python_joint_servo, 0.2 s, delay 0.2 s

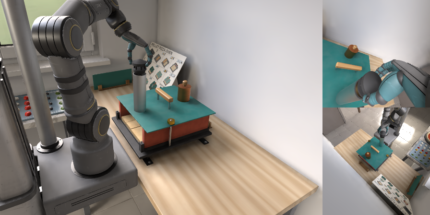R joints -43 -20 9 108 -34 92 90, 297 151 349, 0 0 -100, 76 -64 0, 51, tips 12 8 105, 18 72 105, 3 71 105. Torso joints 515. Base. Camera -42 -590 601, 45 75 -48, 87 -50 4
arm.servo_j([-0.748, -0.341, 0.154, 1.877, -0.596, 1.608, 1.574])
arm.gripper.move(0.051)
arm.move_thumb(0.012, 0.008, 0.105)
arm.move_index(0.018, 0.072, 0.105)
arm.move_middle(0.003, 0.071, 0.105)
torso.move(0.515)
base.move(0.000, 0.000, 0.000)

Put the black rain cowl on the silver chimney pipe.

arm.servo_j([-0.747, -0.345, 0.155, 1.905, -0.595, 1.588, 1.586])
arm.gripper.move(0.036)
arm.move_thumb(0.015, 0.032, 0.101)
arm.move_index(0.017, 0.056, 0.103)
arm.move_middle(0.003, 0.062, 0.103)
